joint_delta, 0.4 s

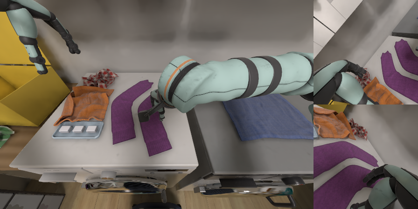R joints 113 50 -70 125 101 -101 114, 469 -3 178, 0 0 -100, 94 33 0, 50, tips 12 8 104, 18 70 105, 4 71 105. L joints 131 87 -64 117 137 -113 94, 465 205 365, -1 0 -100, -99 11 1, 81, tips 13 8 104, 18 -86 105, 3 -86 105. Torso joints 121. Base. Head 0 30. Camera 241 1 460, 68 0 -74, 0 -100 0

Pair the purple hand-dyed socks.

R520452484480497493534501t500500500i500500500 L368465524478365633356496t500500500i500501500m500502500
